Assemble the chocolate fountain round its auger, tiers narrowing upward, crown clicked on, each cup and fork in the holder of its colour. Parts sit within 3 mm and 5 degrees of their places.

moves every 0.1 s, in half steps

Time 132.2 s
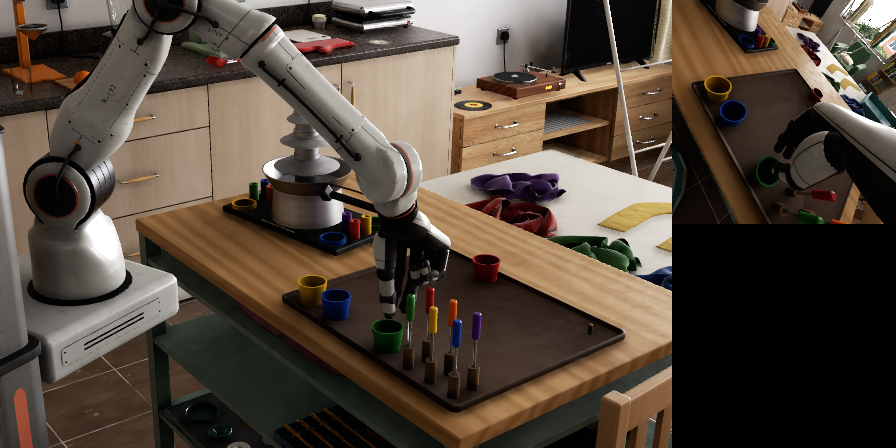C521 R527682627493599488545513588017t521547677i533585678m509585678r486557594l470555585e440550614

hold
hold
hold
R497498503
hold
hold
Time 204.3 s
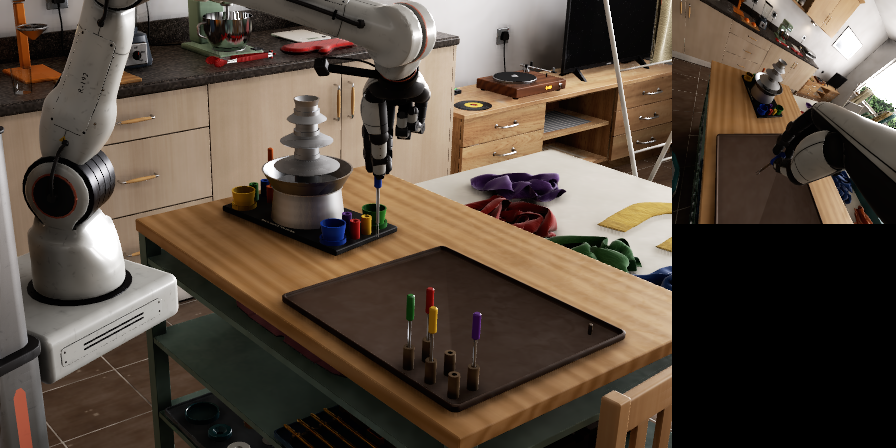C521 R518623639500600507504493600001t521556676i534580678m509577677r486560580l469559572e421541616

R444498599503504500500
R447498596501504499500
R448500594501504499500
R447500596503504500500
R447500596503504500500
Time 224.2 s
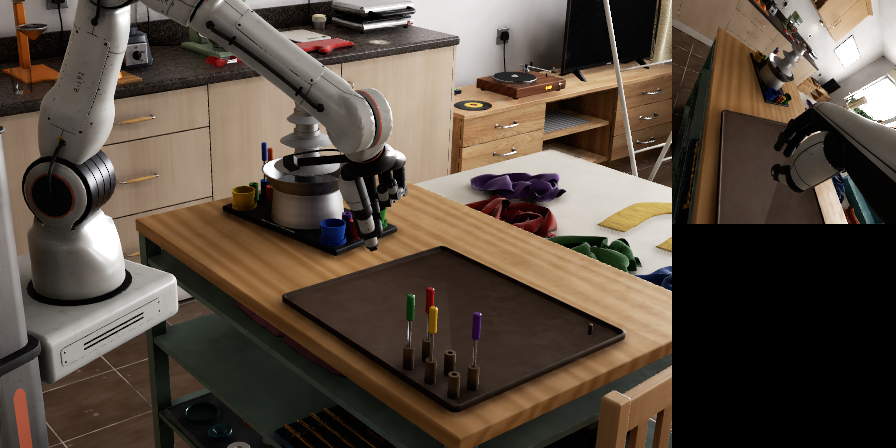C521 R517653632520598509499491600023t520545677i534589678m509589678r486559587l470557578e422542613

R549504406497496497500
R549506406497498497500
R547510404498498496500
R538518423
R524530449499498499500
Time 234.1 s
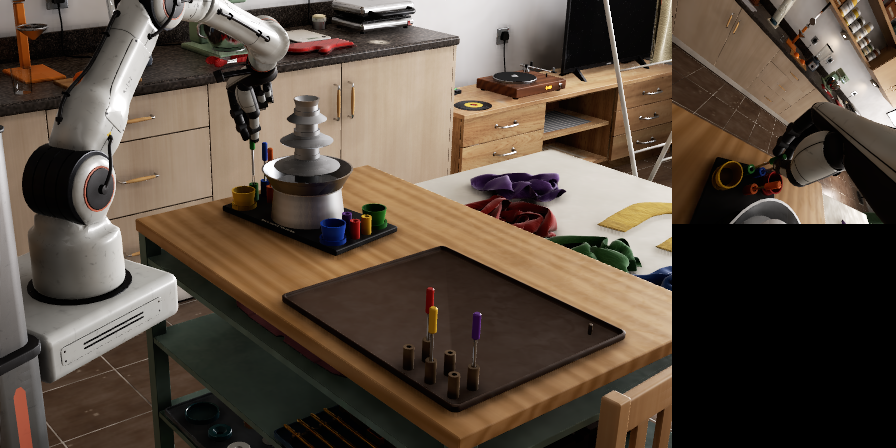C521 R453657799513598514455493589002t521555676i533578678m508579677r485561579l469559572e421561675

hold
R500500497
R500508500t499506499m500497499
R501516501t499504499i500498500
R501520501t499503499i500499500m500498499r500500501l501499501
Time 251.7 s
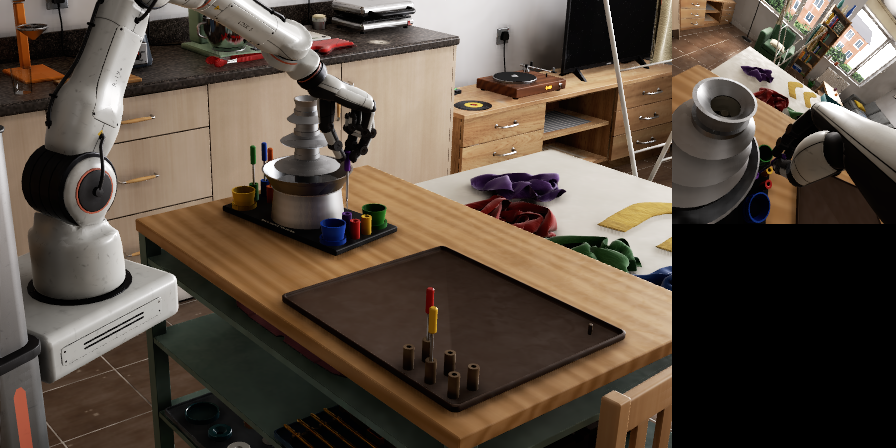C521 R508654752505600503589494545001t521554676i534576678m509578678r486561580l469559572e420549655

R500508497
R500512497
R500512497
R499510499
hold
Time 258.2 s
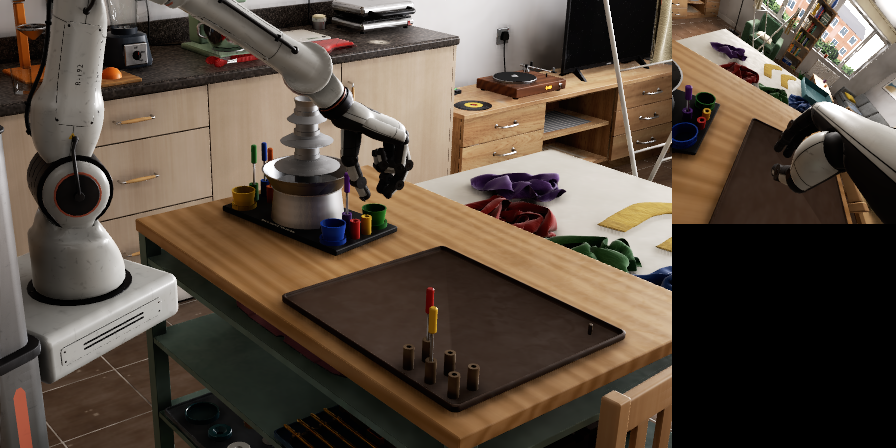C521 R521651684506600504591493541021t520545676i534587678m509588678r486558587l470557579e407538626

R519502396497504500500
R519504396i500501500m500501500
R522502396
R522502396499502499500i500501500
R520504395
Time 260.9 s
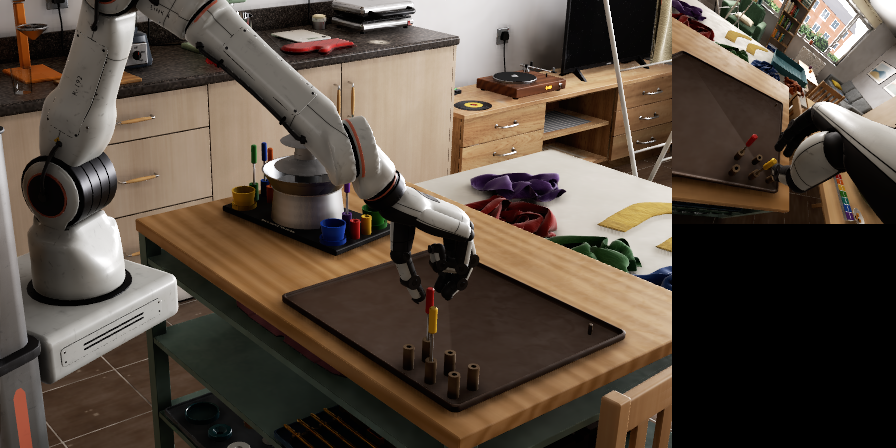C521 R538659593507600503593493536023t520545676i533589678m509589678r486558587l470557579e423543608

R500510503t501501500i501498500m500499500r500499506l500499505
R500522503500502497500t501502499i501498499m500498499r500499504l500499503
R499534501t501501500r500499505l500499504
R499538501t501501500i500499500r499500500l501500500
R499532501500500500500r500500499l501501499
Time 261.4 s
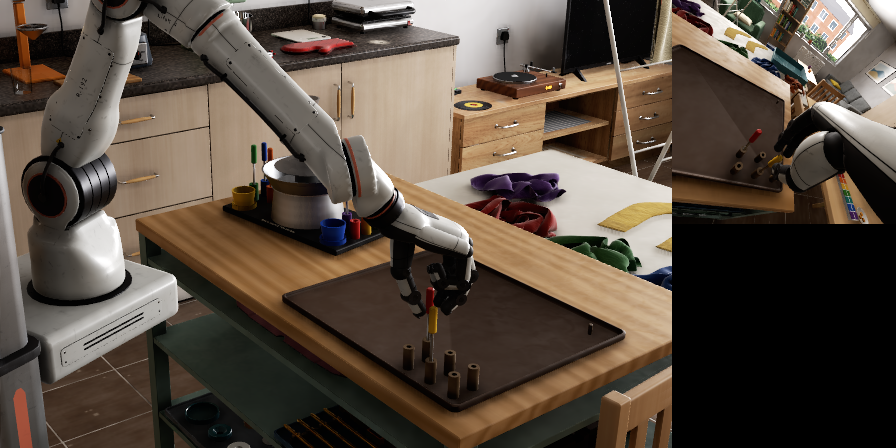C521 R539666594508600503593492535020t521546676i534587678m509588677r486557592l470555583e427544607

R499520501t500501500r500501497l501501498
R497508500l500500498
Rt500499501m500500501r500500503l500500502
R499498501r500500503
hold
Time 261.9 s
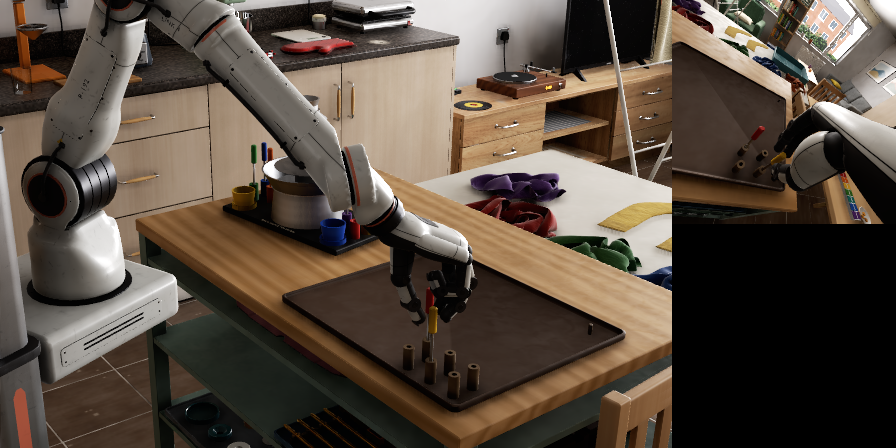C521 R539669594508600503593492535020t521546677i534587678m509588678r486558593l470556584e428545606

Rt500503500i500497500m500497500r500500501l500499501
R499496501t500507500i500495500m500494500
Ri500494500
Rt500506500i500494500m500494500
Rt500506500i500494500m500494500
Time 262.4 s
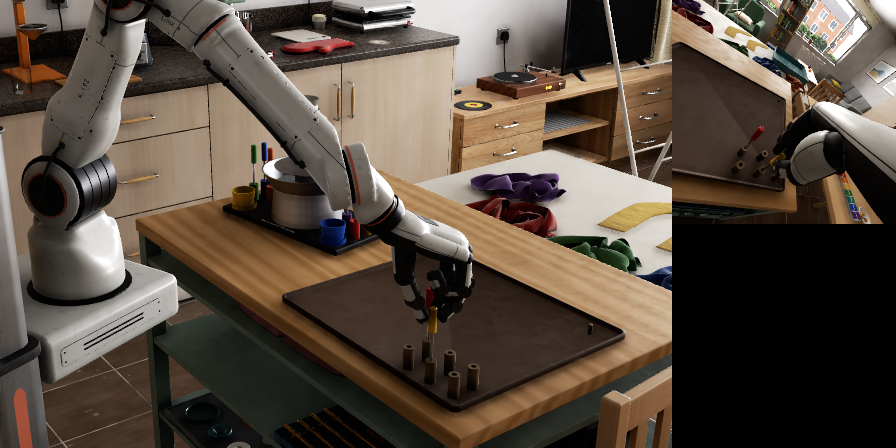C521 R539668594508600503593492535006t522553677i534580678m509581678r486557593l469555584e428545606

Rt500506500i500494500m500494500
Rt500502499i500498499m500499499
Rt500506497i499498498m499498498r500500499
Rt501509496i499497498m499496497r500500496l501501497
Rt501511496i498495498l501501496
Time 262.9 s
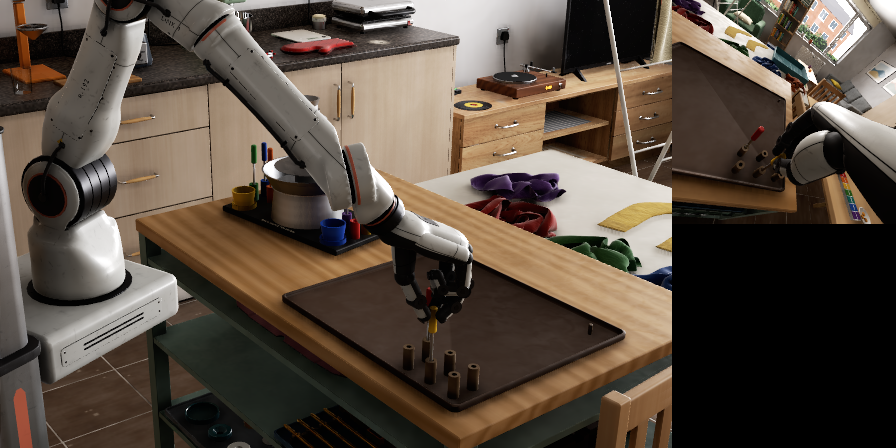C521 R539668594508600503593492535002t522556676i534578678m509579678r486557591l470556583e428545606

R497494500m500495498r500500496l502501496
R497478500r500500496l501501496
R499454501t500507498i499496499m500496498r500500496
R499426504t500505499m500497499r499501496l500500497
R493410513r499501496l500501497
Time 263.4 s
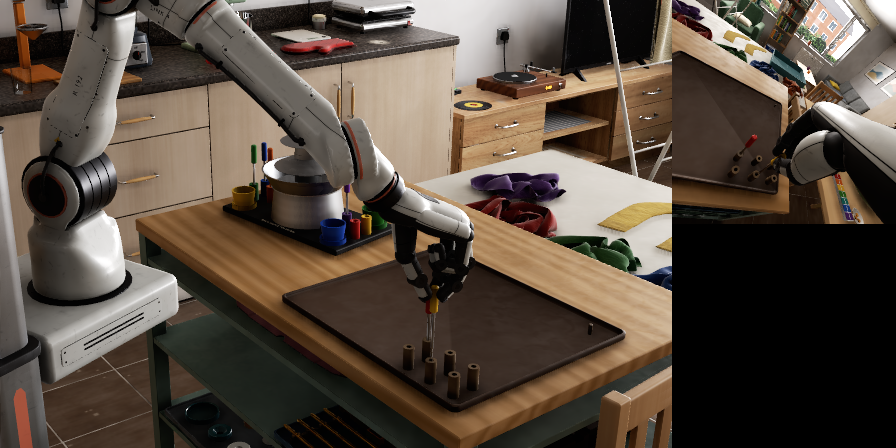C521 R539657594508600503593491535002t522555676i533578678m509579678r486558585l470557577e423543608

R477428544t500507498r500501496l500501497
R464458579t500508497m500496498r500501496l500501497
R455484599t500509497r500501497l500501497
R456494601i499495498m500495498r499502498
R456498601l500501499
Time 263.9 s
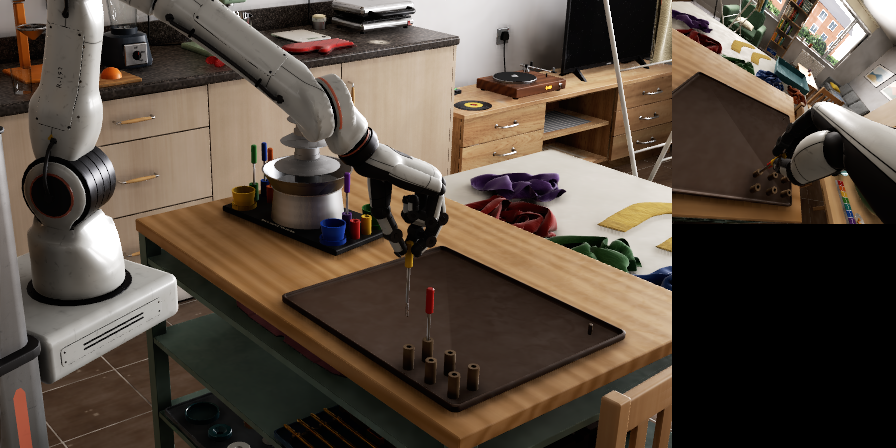C521 R529649616508600502593492535001t522556676i534577678m509579678r486560580l469559573e407538617

R458498601r499502499
R463498603i499496499
R464498604
R467498604
R470498604
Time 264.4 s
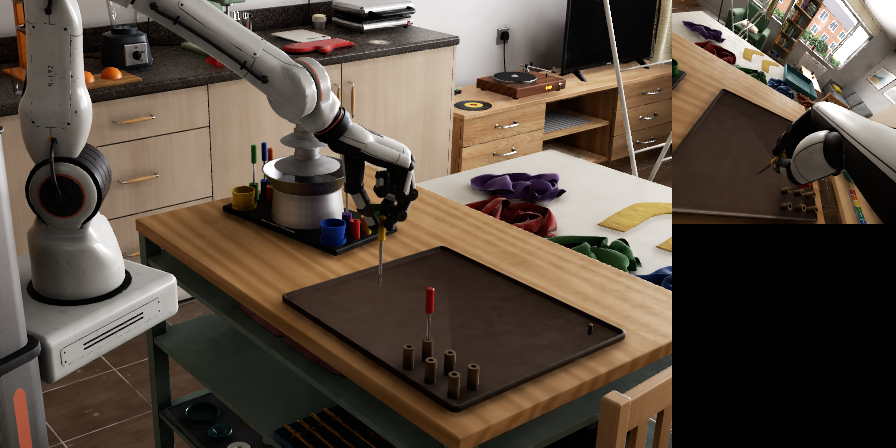C521 R520648644508600502593492535001t522556676i534577678m509579678r485561580l469559573e396537620

R475498604
R478498601
R481496598
R484496595
R487496595
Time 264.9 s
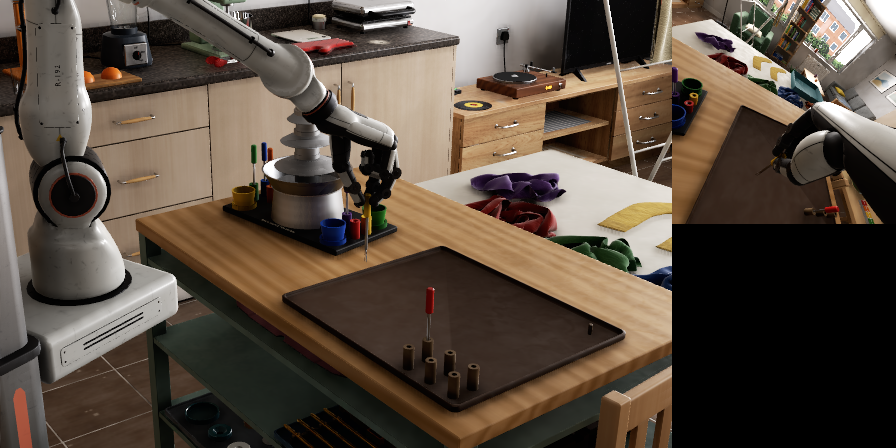C521 R515648671508600502593492535001t522556676i534577678m509579678r485561580l469559573e396537621

R488498596
R491498599
R492498603
R495500609
R498500606
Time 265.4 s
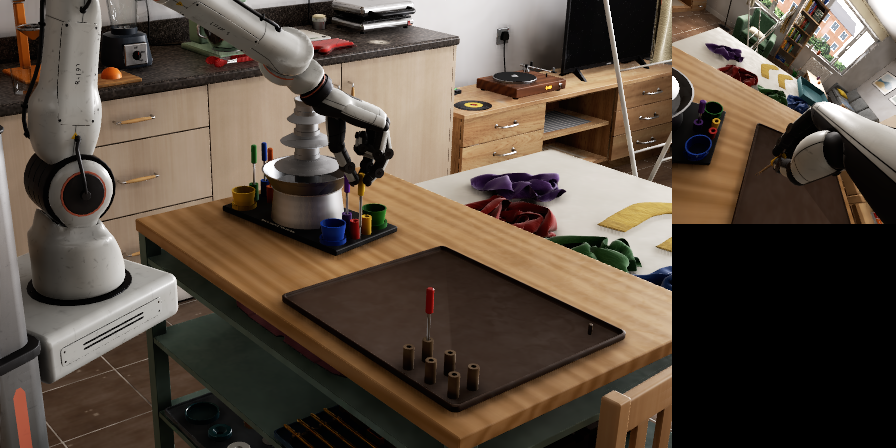C521 R513648700508600502593492535001t522556676i534577678m509579678r485561580l469559573e404538627

R499498605
R502496607
R508498607
R511498604
R511498604
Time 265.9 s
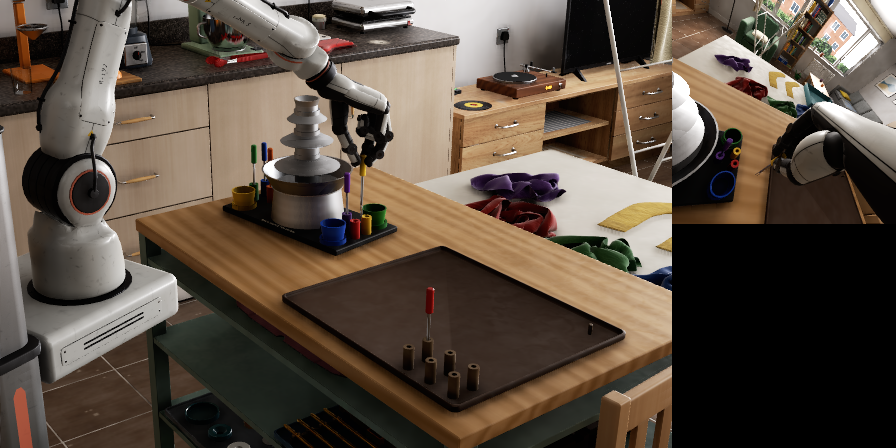C521 R515648730507600502593493535001t522556676i534577678m509579678r485561580l469559573e415542642

R514500604
R513510587
R508524561
R505526532
Rt499508497
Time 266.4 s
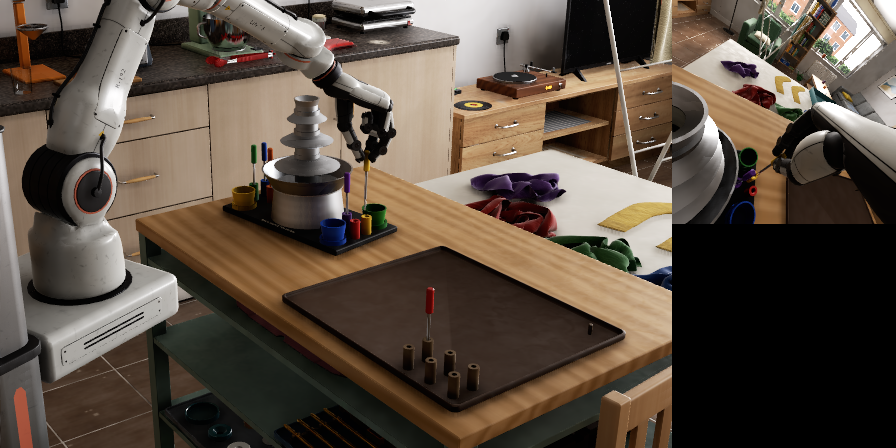C521 R518653748507600502593492535001t522556676i534577678m509579678r485561580l469559573e423550656

R500500497
hold
hold
hold
hold
R501498496
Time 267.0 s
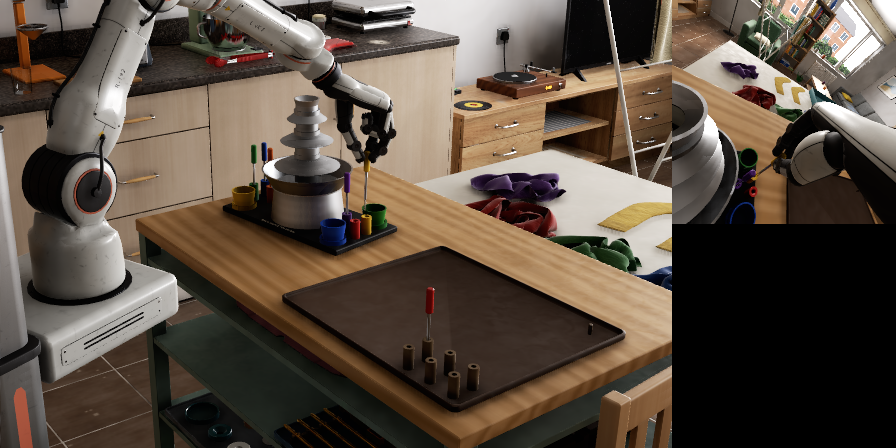C521 R518653747508600503593492535001t521555676i534577678m509578678r485561580l469559573e423550656

hold
hold
hold
R497498497501498499500
R497500497503498497500
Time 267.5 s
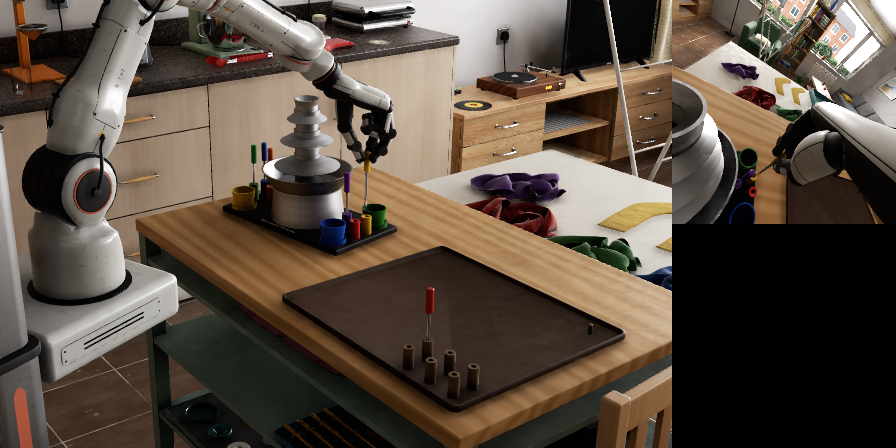C521 R518653747508600504593491536001t521555676i534577678m509578678r485561580l469559573e423550655

R497500497501500496500
R497500497501500496500
R497504497
R499506499
R499510499
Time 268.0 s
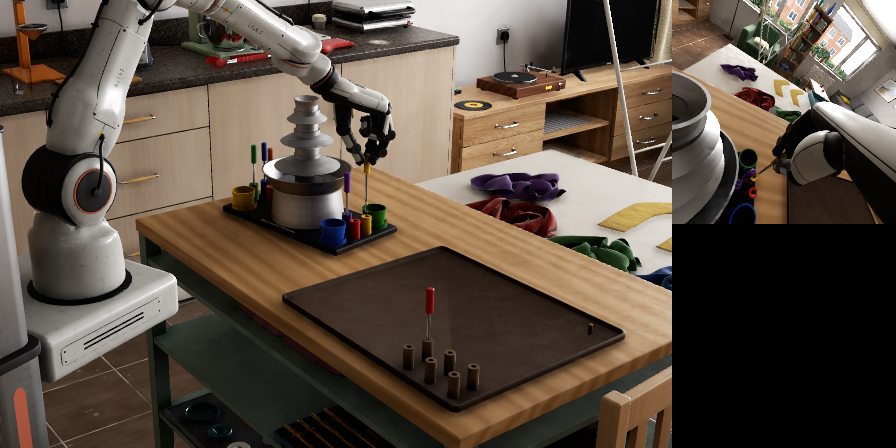C521 R518654747510599505593489536001t521555676i534577678m509578678r485561580l469559573e422550655

R499510499
R500512497
R500510497
hold
R499500499
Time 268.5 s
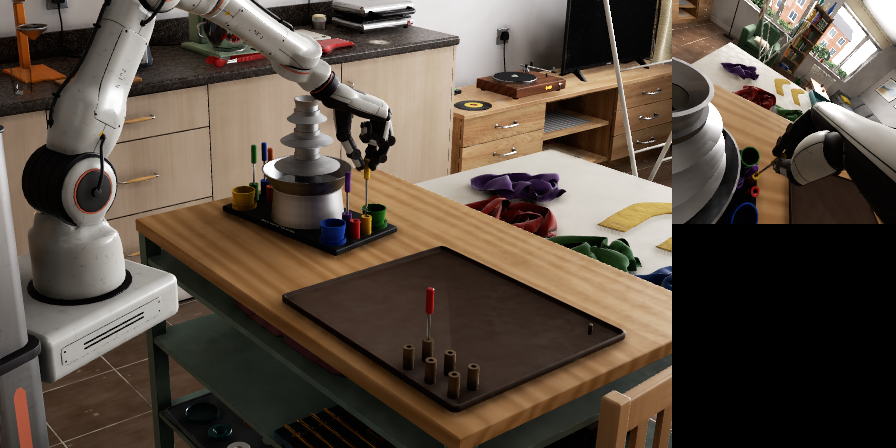C521 R518657747510599505593489536001t521555676i534577678m509578678r485561580l469559573e423550656

hold
hold
hold
R500508497t499507498
R498516496t499505499i499497499m500497498
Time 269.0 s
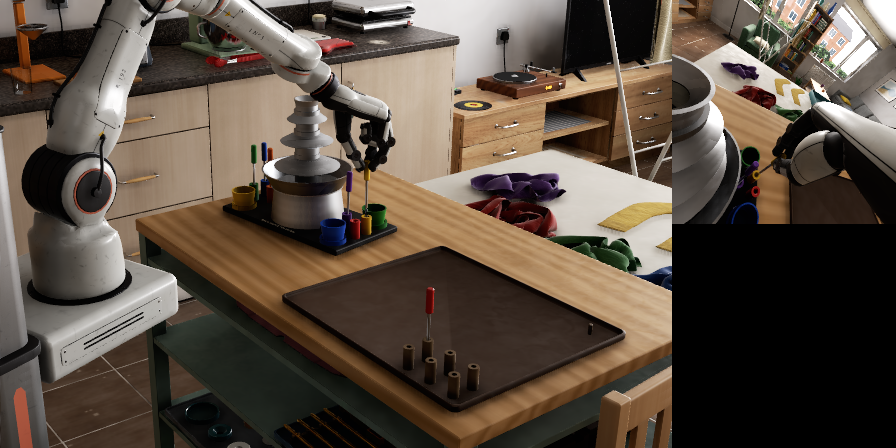C521 R518658747510599505593489536001t521555676i534577678m509578678r485561580l469559573e423550656

R498522496t499504499
R499520499i500498499m500498499r500500501l501499501
R499518499t500504499r500499503l501499503
R499516499t500503499i500499499r500499504
R500516497501500499500m500498499r500499504l501499503
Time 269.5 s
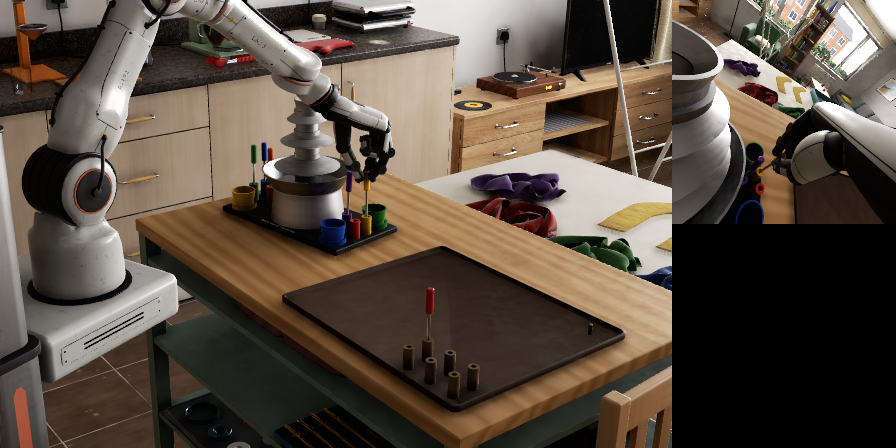C521 R518664747510599505593489536002t521555676i534577678m509579678r486560583l469558575e425552658

R499516499i499499500r500499503l501499503
R499510499
Rt500502500r500499502l501499502
hold
Rr500500502
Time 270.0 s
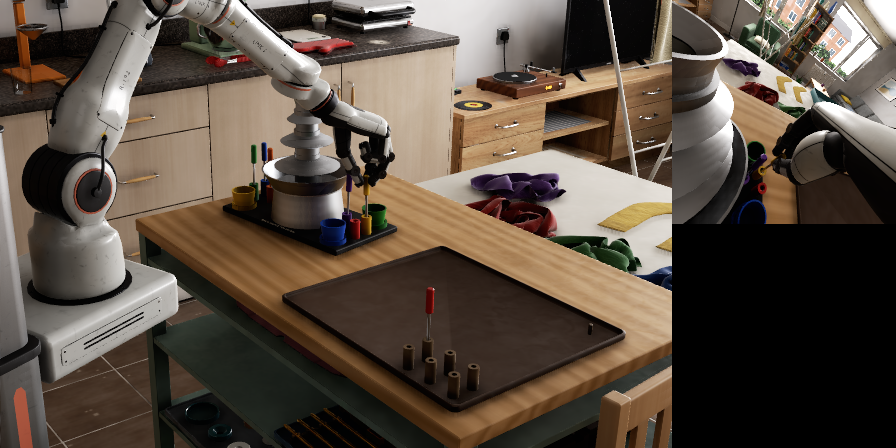C521 R518666747511599505593488536003t521554677i534578678m509579678r486558587l470556579e425552659

Rt500499500i500501500m500501500r500500501
Rl500500501
Rt501499500
Ri500501500m500501500
Rt500499500l501500500
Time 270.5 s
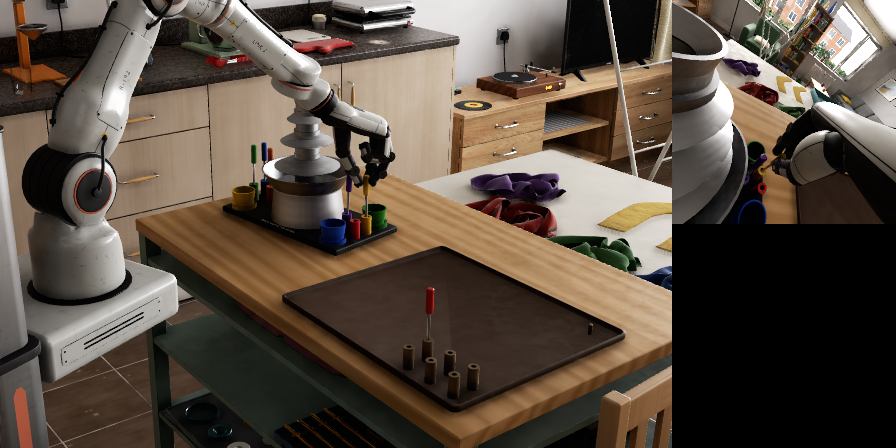C521 R518666747511599505593488536006t522553677i534579678m509580678r486558588l469556579e425552659

Ri500501500
Ri500501500m501501500
hold
Ri500501500m500501500
Rt499499500i500501500m500501500
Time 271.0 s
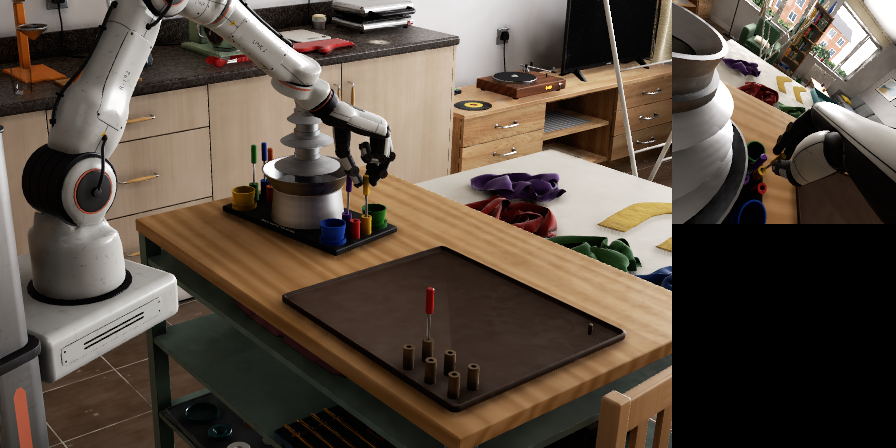C521 R518666747511599505593488536008t522552677i534581678m509582678r486558588l470556579e425552659

hold
Ri500501500m500501500
Ri500501500
Rt500499500m500501500
Ri500501500
Rm500501500
Ri500501500
Rt500499500m500501500
Ri500501500
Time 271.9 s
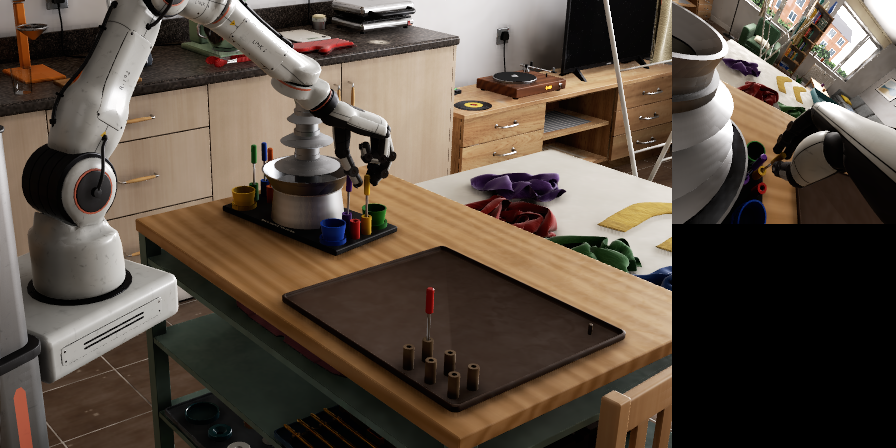C521 R518666747511599505593488536012t521550677i534583678m510584678r486558588l470556579e425552659

Rm500501500
Ri500501500
Rt500499500m500501500
Ri500501500
Rm500501500
Ri500501500
Rm500501500
R500494497t500499500i500501500
R500470497m500501500
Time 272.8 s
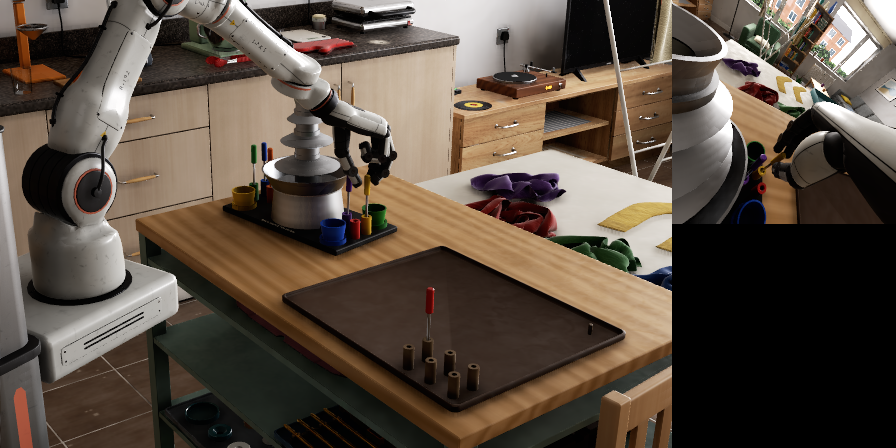C521 R518665747511599505593488536016t521548677i534585678m510586678r486558588l470556579e425552659

R501446493i500501500
R505440463m500501500
R510450429i500501500
R515474406m500501500
R516492399500500503500i500501500
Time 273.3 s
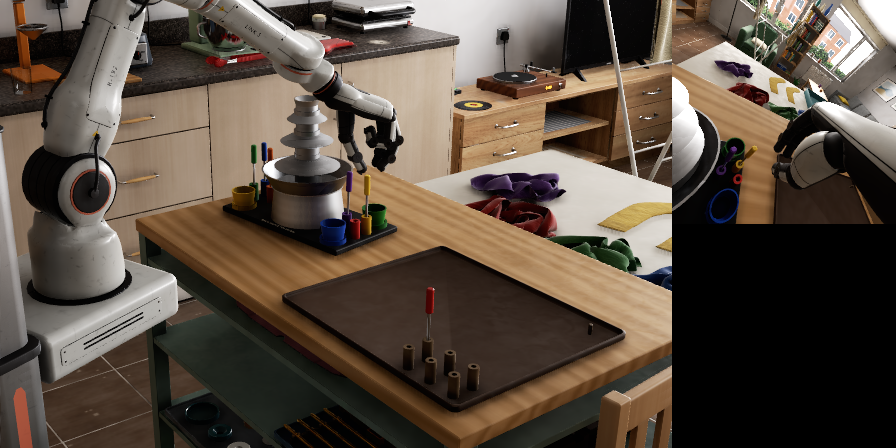C521 R520654734511599505593488536018t521548677i534586678m510587678r486558588l470556579e420546648

R517500395m500501500
R517498395499502501500i500501500
R515498395m500501500
R513498396i500501500
R515498395499500501500m500501500
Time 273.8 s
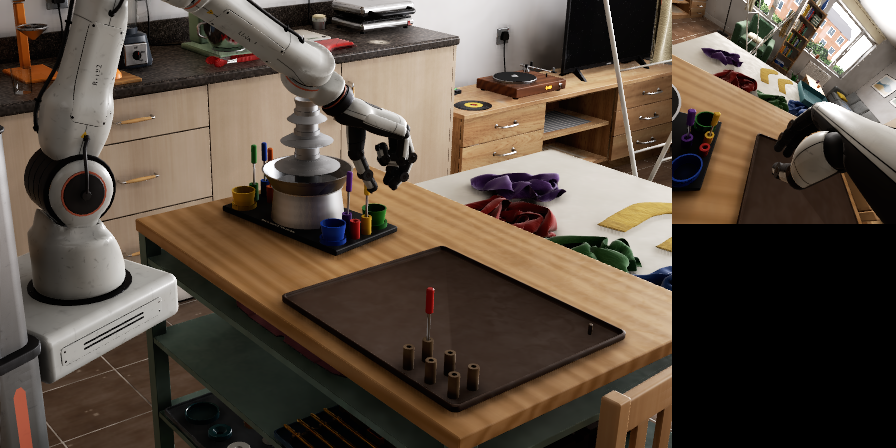C521 R524654703510599505593489535019t521548677i534587678m510589678r486558588l470556579e415541635

R518500398i500501500
R516500405
R514498408496500502500i500501500
R512498409
R515498412499500501500
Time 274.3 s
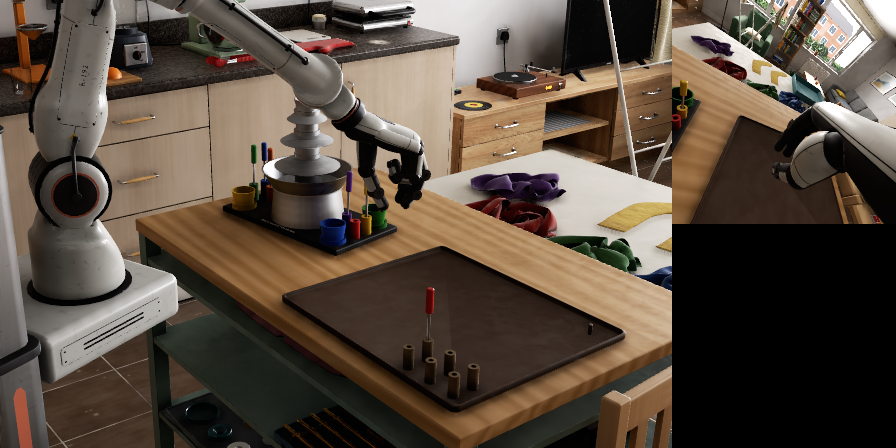C521 R528654678509599504593490535020t521548677i534589678m510589678r486558588l470556579e412539627

R515498412
R514498411
R514500408
R515500403499500501500
R516500399
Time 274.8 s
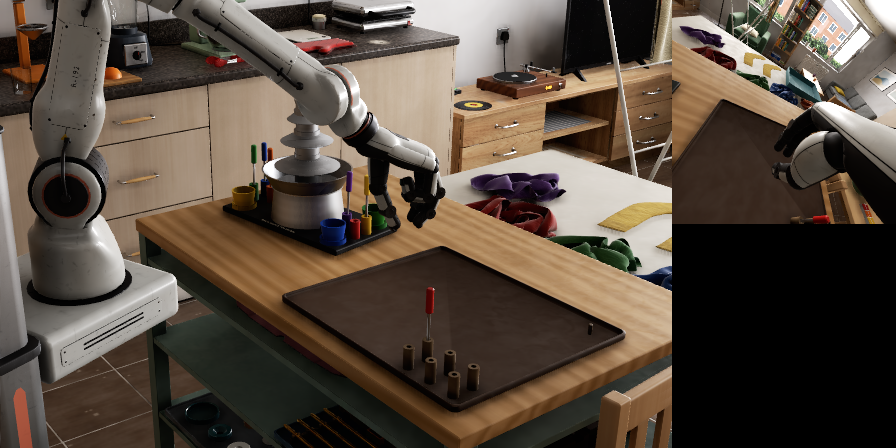C521 R533653653508600505593491535020t521548677i534589678m510589678r486558588l470556579e411539623

R516500396
R515500395497500500500
R516500396
R518502398
R516506399497502503500
